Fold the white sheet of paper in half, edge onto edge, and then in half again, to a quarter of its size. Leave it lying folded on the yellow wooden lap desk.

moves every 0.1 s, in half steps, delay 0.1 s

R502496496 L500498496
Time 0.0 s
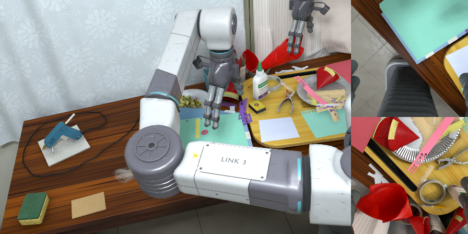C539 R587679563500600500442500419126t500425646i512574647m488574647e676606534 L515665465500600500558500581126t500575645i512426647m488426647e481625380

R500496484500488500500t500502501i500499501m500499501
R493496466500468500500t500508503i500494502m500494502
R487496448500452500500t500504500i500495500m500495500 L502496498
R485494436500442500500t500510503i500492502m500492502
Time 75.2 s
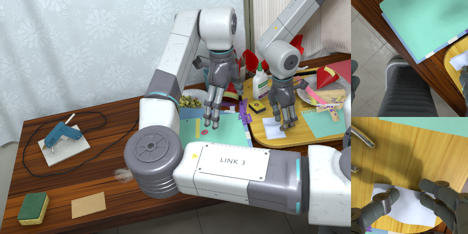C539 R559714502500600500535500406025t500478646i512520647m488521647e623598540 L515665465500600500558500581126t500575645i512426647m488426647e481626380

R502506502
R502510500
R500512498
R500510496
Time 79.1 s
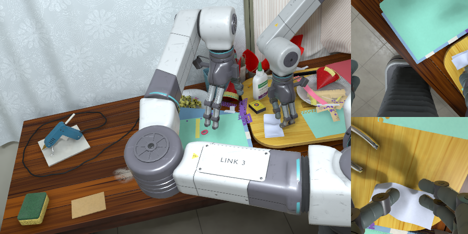C539 R559713503500600500535500406024t500478645i512520646m488520647e625597540 L515665465500600500558500581126t500575645i512426647m488426647e481626380

hold
R498502502500510490500
R496506504500520482500
R496510502502514486500
R498512498
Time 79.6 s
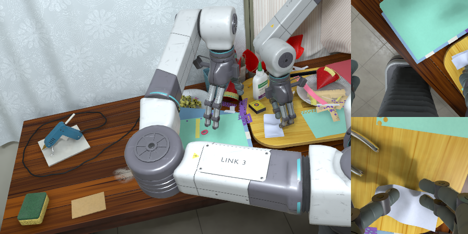C539 R559713503507600500528498404025t500478645i512520646m488520647e621598539 L515665465500600500558500581126t500575645i512426647m488426647e481626380

R500512498
R502510498
hold
hold
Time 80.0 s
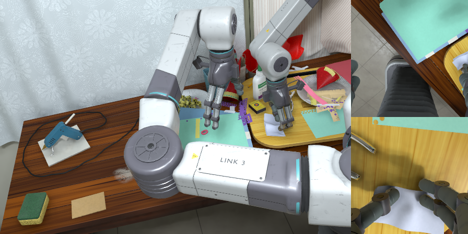C539 R559717503509600500526498404025t500478645i512520646m488520647e617599538 L515665465500600500558500581126t500575645i512426647m488426647e481626380

hold
R502502498
R502506498
R502510498
R502512498t500500501
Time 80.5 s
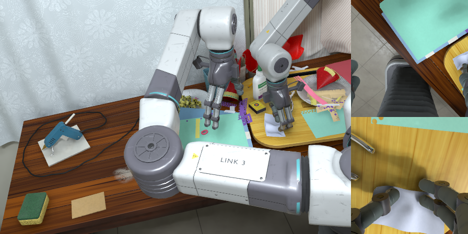C539 R559717503509600500526498404025t500478645i512520646m488520646e617599538 L515664465500600500558500581126t500575645i512426647m488426647e481626380

Rt500499501
Rt500503500i500497499m500498500
Rt500507498i500494498m500495499
R502510498t500508498i500493498m500494499
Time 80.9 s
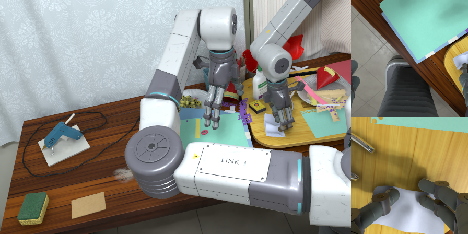C539 R559717503508600501526498404024t500479645i512519646m488520646e617599538 L515665465500600500558500581126t500575645i512426647m488426647e481626380

hold
Ri500498500
Rt500501501i500500501m500498501
Rt500499501i500502501m500499501
hold
Rt500502500i500499500m500496500
Rt500507498i500494498m500493499
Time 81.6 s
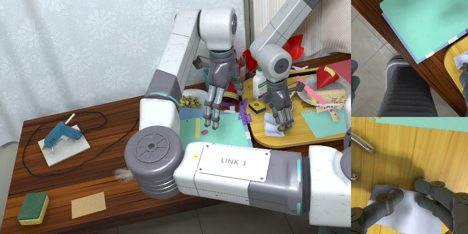C539 R558717503508600500527498404015t500484644i512515645m488517645e617599538 L515665465500600500558500581126t500575645i512426647m488426647e481626380

Rt500511496i500491497m500490498
Rm500490498
R504508502t500508497i500495499m500490498
Rt500506498m500490498
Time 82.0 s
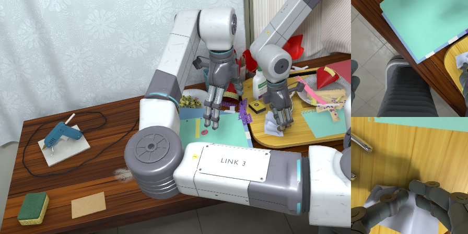C539 R558718503509600500527497404003t500491641i512507643m488514644e617599539 L515665465500600500558500581126t500575645i512426647m488426647e481626380

Ri500497500
Rt500503500m500494500
Rt500502500i500499500m500496500
Rt500500501i500501501m500497501
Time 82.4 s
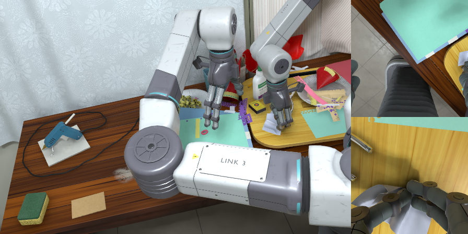C539 R559718503508600500526497404000t500494641i512505643m488508643e617599539 L515665465500600500558500581126t500575645i512426647m488426647e481626380

Rt500498502i500502502m500499502
Rt500496502i500503502m500501502
Rt500496502
R502496500500500500500t500496502i500502501
R502492500t500495503i500504501m500504503
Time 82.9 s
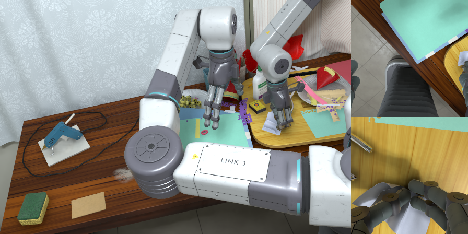C539 R559718503508600500526498404000t500493642i512507645m488508644e617599539 L515665465500600500558500581126t500575645i512426647m488426647e481626380

R502488500t500491502i500508501m500508502
R502480500t500486502i500514501m500513502
R504470498502508500500m500512501
R504462498502520506500m500507500
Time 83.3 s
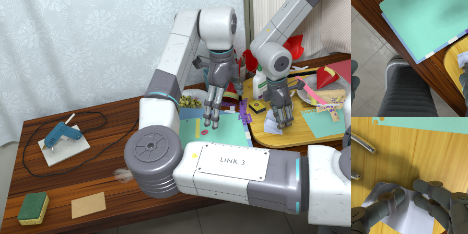C539 R559715504508600500526497404015t500483645i512515646m488515646e618598539 L515665465500600500558500581126t500575645i512426647m488426647e481626380

R502460498500528510500t500498500i500503500
R496458498500530510500t500494500i500506500m500506500
R490466498502526508500t500496500i500504500m500505500
R490482498502520506500t500492500i500509500m500509500
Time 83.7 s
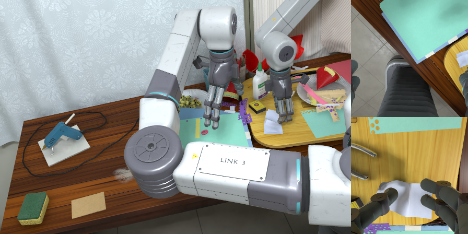C539 R559707503503600499509499400031t500475646i512523647m488523647e625594538 L515664465500600500558500581126t500575645i512426647m488426647e481626380

R492494498500512502500t500488500i500512500m500512500
Rt500484500i500516500m500516500
R500496498500502500500t500486500i500514500m500514500
hold
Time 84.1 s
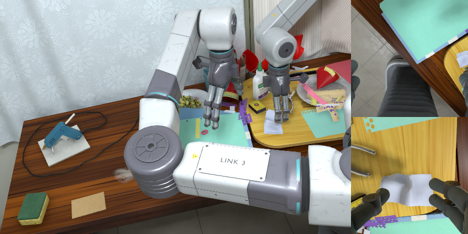C539 R557705504500600500499500400056t500462646i512536647m488536647e626593538 L515665465500600500558500581126t500575645i512426647m488426647e481626380

hold
hold
L500498496512500492500
L498498494524500484500
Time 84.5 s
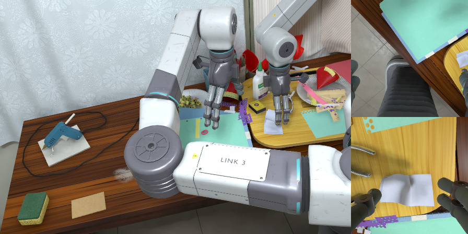C539 R557705503500600500498500400073t500454646i512544647m488545647e626592538 L515665465500600500558500581126t500575645i512426647m488426647e481626380

L496498492528500481500
L498498494528500479500
L500498496528500479500
L500498496526500482500
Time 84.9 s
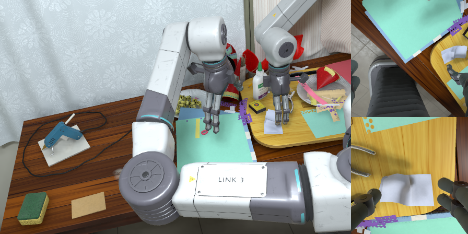C539 R557705503500600500498500400073t500454646i512544647m488545647e626592538 L515664465513597518557477579126t500575645i512426647m488426647e478632368

L500498496518500488500
L500498496506500496500
hold
hold
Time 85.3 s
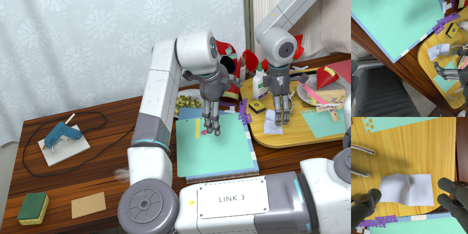C539 R557705503500600500498500400073t500454646i512544647m488545647e626592538 L515664465522593531554462575126t500575645i512426647m488426647e478637360

hold
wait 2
L502496496
hold
L502498498
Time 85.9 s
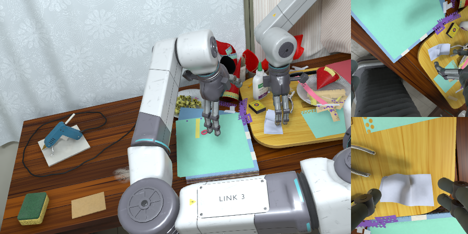C539 R557705503500600500498500400073t500454646i512544647m488545647e626592538 L515664465522593530554463575126t500575645i512426647m488426647e478637361

hold
L502498498
Rt500505500i500495500m500494500
Rt500511500i500489500m500489500
Rt500511500i500488500m500488500
Rt500512500i500488500m500488500
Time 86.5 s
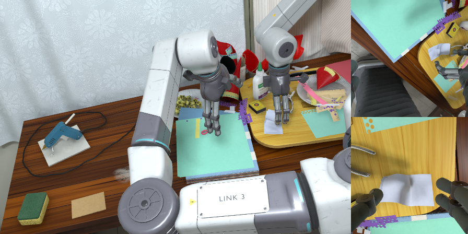C539 R557705503500600500498500400064t500459646i512540647m488540647e626592538 L515664465522593530554463575126t500575645i512426647m488426647e478637361

Rt500502500i500499500m500499500
Rt500506499i500496499m500496499
Ri500495500m500495500
Rt500503499i500497499m500497499
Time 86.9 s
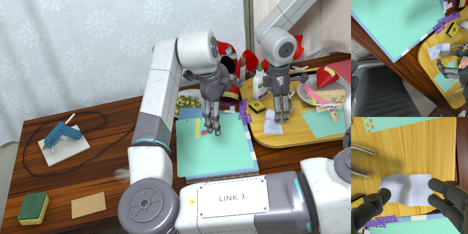C539 R557705503500600500498500400047t500467646i512532647m488532647e626592538 L515664465522593530554463575126t500575645i512426647m488426647e478637361

Rt500506499i500495499m500496499
Rt500499500i500499500m500501500
Rt500502500i500498500m500498500
Rt500500501i500499501m500499501
Rt500501500i500499500m500499500
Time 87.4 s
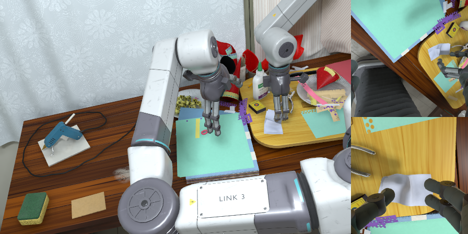C539 R557705503500600500498500400037t500472645i512527646m488527646e626592538 L515664465522593530554463575126t500575645i512426647m488426647e478637360

Rt500505499i500496499m500497499
R500504498500506500500t500500501i500499500m500499500
R500514496500514500500t500499501i500501501
R502518494502520500500i500502501e484508502
R502516494502520502500t500499500
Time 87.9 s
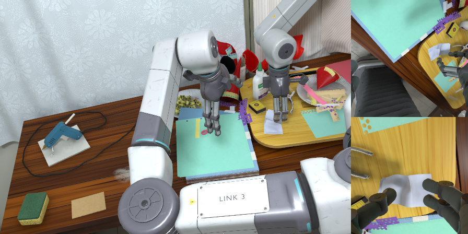C539 R557707503500600499493499400035t500474646i512525646m488526646e624593538 L515664465522593530554463575126t500575645i512426647m488426647e478637360

R500516496500514502500
R502518498
R502518500t500497500i500503500m500503501
R502512502
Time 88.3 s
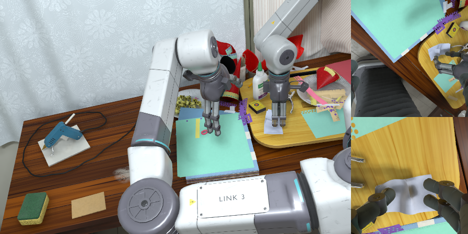C539 R557711503500600500483500401036t500473646i512526647m488526646e622594538 L515664464522593530554463575126t500575645i512426647m488426647e478637360

R502506504t500495500i500505500m500505500
R502504506
R502504506t500496500i500504500m500504500
R502504506t500496500i500504500m500504500
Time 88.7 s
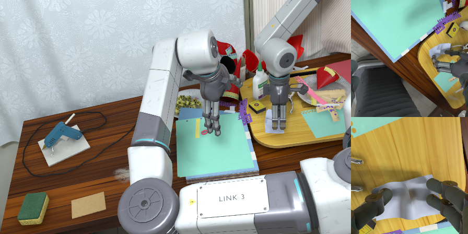C539 R557714504500600500483500401045t500468646i512530647m488530647e621596538 L515664465522593530554463575126t500575645i512426647m488426647e478637360

R502504504t500496500i500504500m500505500
R502504504t500496500i500505500m500505500
R502506504t500496500m500504500
R502508502t500496500i500504500m500503500
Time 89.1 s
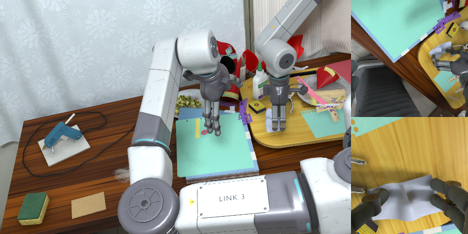C539 R557715505500600500483500401054t500464646i512535647m488535647e621596539 L515664465522593530554463575126t500575645i512426647m488426647e478637360

R502506500
hold
Rm500501500
hold
hold
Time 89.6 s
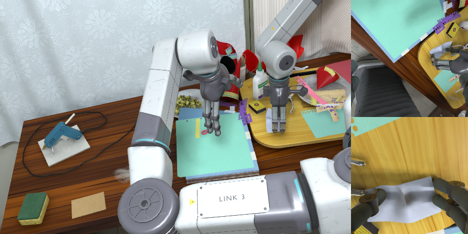C539 R557717506500600500483500401060t500461646i512538647m488538647e621597539 L515664465522593530554463575126t500575645i512426647m488426647e478637360

Rt500499500
hold
R502500498
Rt500499500
R502502500
Rt500499500
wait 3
R502500496m500501500
R502500490
R502502482
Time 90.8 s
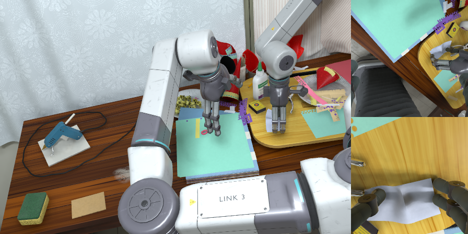C539 R557717505500600500483500401061t500460645i512538647m488538647e621597539 L515664465522593530554463575126t500575645i512426647m488426647e478637361

R504500478i500501500
R504500476
R504500478t500501500i500502500
R504500482i500502500
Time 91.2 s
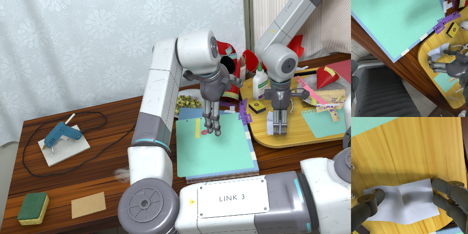C539 R557717501500600500483500401061t500459645i512537646m488538646e618596538 L515664465522593530554463575126t500575645i512426647m488426647e478637361

R502502486i500503500
hold
Rt500502500
Rm500502501
hold
Rt500502500i500502501
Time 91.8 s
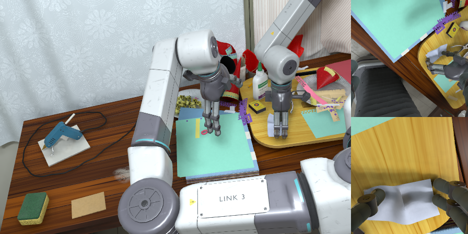C539 R557717499500600500483500401061t500460645i512539646m488537646e617596537 L515664464522593530554463575126t500575645i512426647m488426647e478637361

R502494498i500501501m500503501
R502486494i500500501m500503500e506508504
R502476492i500499500m500501500e516510508
R502464494t500499500m500499499e520506506
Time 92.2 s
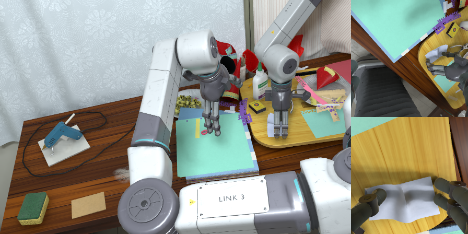C539 R557715499500600500483500401062t500461645i512540647m488540647e618596538 L515664465522593530554463575126t500575645i512426647m488426647e478637360

R502460500e522500504
R502464502i500499500m500499500
R502476502
R502488500
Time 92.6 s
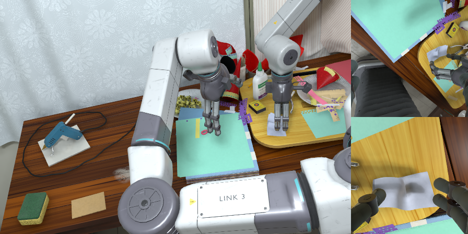C539 R558708499499600500483500401061t500460645i512539647m488539647e624596539 L515664464522593530554463575126t500575645i512426647m488426647e478637360

hold
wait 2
Rt500503500i500498500m500498500
Rt500506499i500495499m500495499
R500500504500494500500t500501500i500499500m500499500
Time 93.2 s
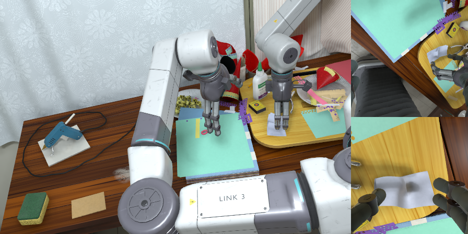C539 R558708499500600500483500401060t500461645i512538647m488538647e624595539 L515664465522593530554463575126t500575645i512426647m488426647e478637360

R496506512500486500500
R498514514502486500500
R500518506502492500500i500501500
R500518500t500499500
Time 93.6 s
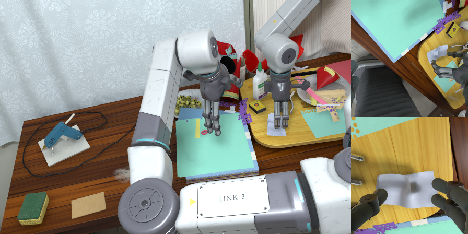C539 R557709501500600500490500400057t500462645i512537647m488537647e624596539 L515664465522593530554463575126t500575645i512426647m488426647e478637360

R500518498
R502516498500500500500
R502514498
R502512498
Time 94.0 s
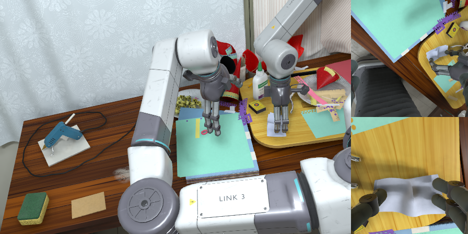C539 R557714502500600500492500400058t500462645i512537647m488537647e621598539 L515664465522593530554463575126t500575645i512426647m488426647e478637360

R502510498
R500506498
R500502498
hold
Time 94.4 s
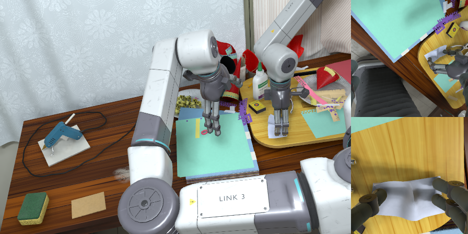C539 R557717501500600500492500400058t500462645i512537647m488537647e620599539 L515664465522593530554463575126t500575645i512426647m488426647e478637360

hold
R502500500
hold
R502502498
Rm500501500
hold
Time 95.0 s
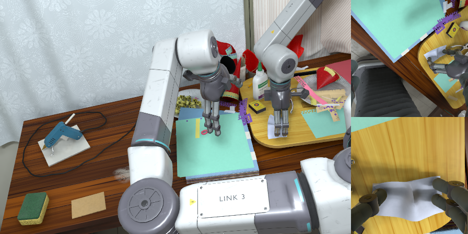C539 R557717501500600500492500400058t500461645i512537647m488537647e620599539 L515664464522593530554463575126t500575645i512426647m488426647e478637360

R502502500
hold
Rm500502500
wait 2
Rt500501500i500499500m500499500
Rt500505500i500497500m500497500
Rt500508499i500494499m500494499
Rt500509498i500492499m500493499
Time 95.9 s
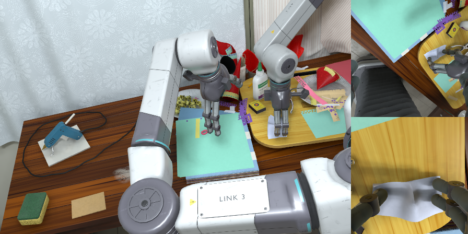C539 R557717501500600500492500400056t500464645i512537646m488536646e620599539 L515664464522593530554463575126t500575645i512426647m488426647e478637360

R502502500t500508498i500492499m500492499
Rt500505500i500494500m500494500
Rt500502501
Ri500498501
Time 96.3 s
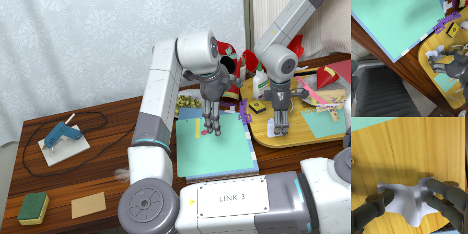C539 R557717501500600500492500400040t500472644i512529645m488528645e620599539 L515664464522593530554463575126t500575645i512426647m488426647e478637360

hold
R502496498500500500500t500503500i500496500m500497500
Rt500507499i500494500m500494500
R500494500i500494499m500494499
R500492500t500507498i500494499m500494499
Rt500506499i500494499m500495499
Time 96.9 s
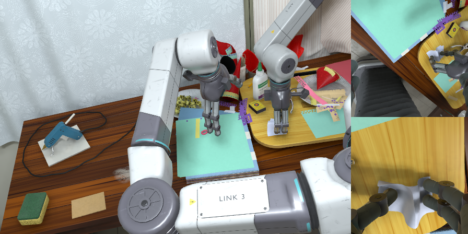C539 R557717501500600500492500400030t500477644i512524646m488524646e620599539 L515664465522593530554463575126t500575645i512426647m488426647e478637360

R502494498m500495500
R502494498t500504500i500496500m500496500
R502492498t500503500i500496500m500496500
Rt500503500i500496500m500496500
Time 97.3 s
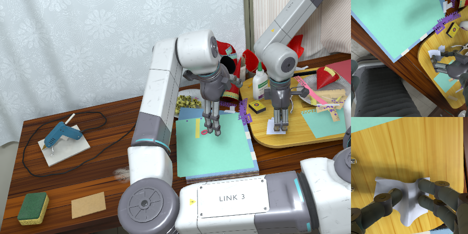C539 R557716502500600500492500400019t500483643i512519645m488518645e620599539 L515664465522593530554463575126t500575645i512426647m488426647e478637360

R500494498t500504500i500496500m500496500
R500494498
Rt500504499i500496499m500496499
Rt500504499i500496499m500496499
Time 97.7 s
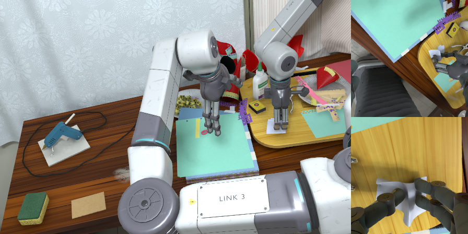C539 R557715501500600500492500400011t500486643i512515645m488514645e621598539 L515664465522593530554463575126t500575645i512426647m488426647e478637360

hold
Ri500497500m500497500
Rt500503499m500497500
hold
Rt500503499i500497499m500497499
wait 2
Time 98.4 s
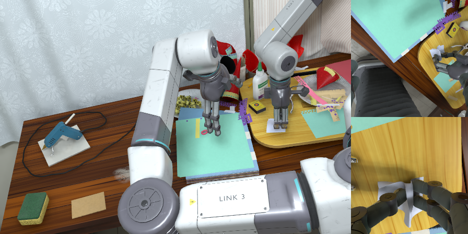C539 R557715501500600500492500400004t500489643i512511645m488511645e621598539 L515664465522593530554463575126t500575645i512426647m488426647e478637360

Rt500502500i500498500m500498500
Ri500499500
hold
R502492498t500500501m500500501
R502482498t500499501i500501501
R502474498m500501501
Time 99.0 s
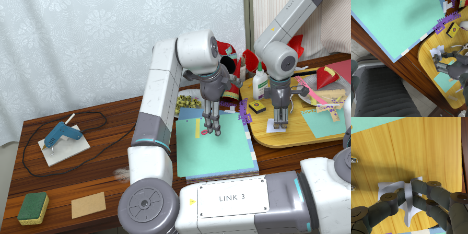C539 R557715501500600500492500400003t500489644i512510645m488510645e621598539 L515664465522593530554463575126t500575645i512426647m488426647e478637360

R502468498
R502468500
R500474500t500499501
R500482498
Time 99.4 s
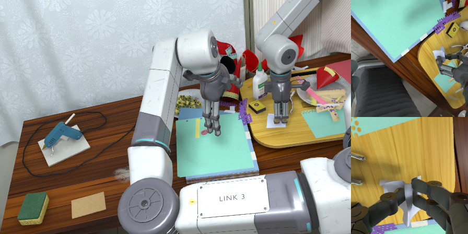C539 R557709502500600500492500400005t500489644i512511646m488511646e624596539 L515664465522593530554463575126t500575645i512426647m488426647e478637360

hold
hold
hold
R502508498
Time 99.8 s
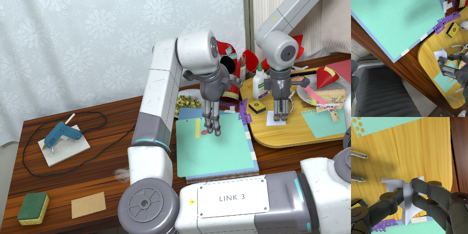C539 R557707501500600500492500400006t500488645i512511646m488511646e625595539 L515664465522593530554463575126t500575645i512426647m488426647e478637360

R502520498i500500501
R502524500
R500522500
R502518498
